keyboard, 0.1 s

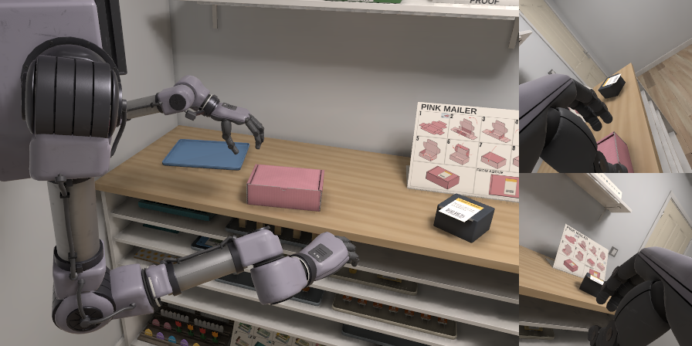R 163 604 801, 39 75 54, 61 -64 45, 26, tips 15 26 124, 22 67 125, 5 68 125, -13 68 121, -33 69 109. L -31 497 1178, 33 94 -4, -93 34 12, 51, tips 15 -14 125, 23 -79 125, 5 -79 125, -14 -80 122, -35 -80 109. Base. Camera 1593, 0 44 90, 100 -1 0

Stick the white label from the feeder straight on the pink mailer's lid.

L> x1 B 17 3 0.2
